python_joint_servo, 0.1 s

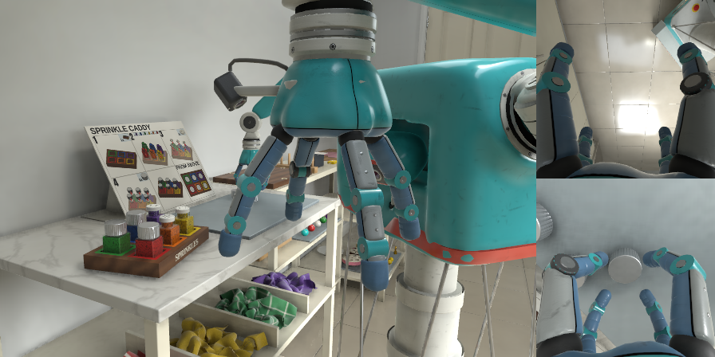R joints 37 123 -83 103 120 -47 -89, 205 -660 58, -1 2 -100, 38 93 1, 54, tips 0 -34 123, 33 0 123, 0 33 123, -34 0 123. L joints 58 79 -29 113 -80 111 -41, 393 371 238, 0 0 -100, 0 -100 0, 126, tips 0 73 123, 73 0 123, 0 -73 123, -73 0 123. Torso joints 404. Base. Camera 515 646 335, -27 -95 -18, -96 27 1
right.servo_j([0.647, 2.146, -1.445, 1.797, 2.096, -0.812, -1.561])
right.gripper.move(0.054)
right.move_thumb(0.000, -0.034, 0.123)
right.move_index(0.033, 0.000, 0.123)
right.move_middle(0.000, 0.033, 0.123)
right.move_ring(-0.034, 0.000, 0.123)
left.servo_j([1.016, 1.376, -0.507, 1.978, -1.396, 1.939, -0.714])
left.gripper.move(0.126)
left.move_thumb(0.000, 0.073, 0.123)
left.move_index(0.073, 0.000, 0.123)
left.move_middle(0.000, -0.073, 0.123)
left.move_ring(-0.073, 0.000, 0.123)
torso.move(0.404)
base.move(0.000, 0.000, 0.000)

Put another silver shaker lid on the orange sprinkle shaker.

right.servo_j([0.627, 2.098, -1.468, 1.783, 2.076, -0.759, -1.547])
right.move_thumb(0.000, -0.033, 0.122)
